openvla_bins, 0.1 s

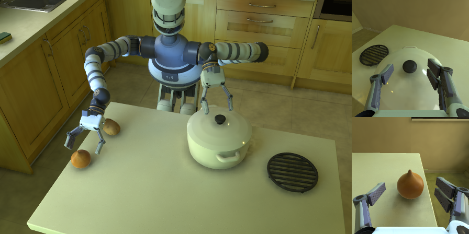R -355 126 1210, -24 91 -34, -96 -17 22, 111. L 157 -31 1166, 15 97 -22, -99 13 -11, 80. Camera 945, -2 -75 -67

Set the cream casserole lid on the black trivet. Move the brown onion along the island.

127 135 127 127 127 129 151 129 135 127 129 128 128 85
